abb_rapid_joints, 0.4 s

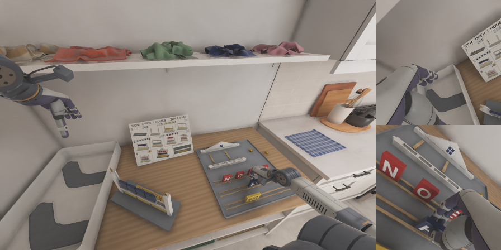R joints -37 52 22 98 56 -38 0, 371 -545 57, 0 0 -100, 99 -12 0, 9, tips 15 32 125, 24 57 126, 7 57 126, -10 40 66, -22 39 59. L joints 94 43 -62 99 67 -98 49, 592 200 510, 0 0 -100, -100 0 0, 96, tips 15 12 123, 21 -106 124, 4 -106 125, -13 -107 122, -28 -104 102. Torso joints 866. Base. Head -22 35. Camera 132 -32 745, 76 -30 -57, -37 -93 0
T_ROB_R: MoveAbsJ [-36.8,51.6,21.9,98.4,56.4,-38.5,0.0], vmax, fine, tool0;
T_ROB_R: g_MoveTo 9.5;
T_ROB_R: Set_thumb [15.1,32.2,124.5];
T_ROB_R: Set_index [24.3,56.7,125.7];
T_ROB_R: Set_middle [6.7,56.7,125.7];
T_ROB_R: Set_ring [-10.1,40.0,65.7];
T_ROB_R: Set_little [-21.6,39.2,59.5];
T_ROB_L: MoveAbsJ [93.8,42.8,-61.7,99.3,67.1,-97.7,49.0], vmax, fine, tool0;
T_ROB_L: g_MoveTo 96.0;
T_ROB_L: Set_thumb [15.1,12.0,123.1];
T_ROB_L: Set_index [21.1,-105.7,124.2];
T_ROB_L: Set_middle [4.0,-106.2,125.3];
T_ROB_L: Set_ring [-12.5,-106.9,121.5];
T_ROB_L: Set_little [-28.1,-104.4,102.2];
Set_torso [866.2];
Set_base [0.0,0.0,0.0];
Set_head [-21.6,35.1];

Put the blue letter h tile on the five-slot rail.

T_ROB_R: g_MoveTo 0.0;
T_ROB_R: Set_thumb [16.1,44.4,120.4];
T_ROB_R: Set_index [22.6,53.0,123.6];
T_ROB_R: Set_middle [5.5,52.9,122.6];
T_ROB_R: Set_ring [-10.1,40.0,62.7];
T_ROB_R: Set_little [-20.6,39.3,56.5];
Set_base [0.0,0.1,0.0];
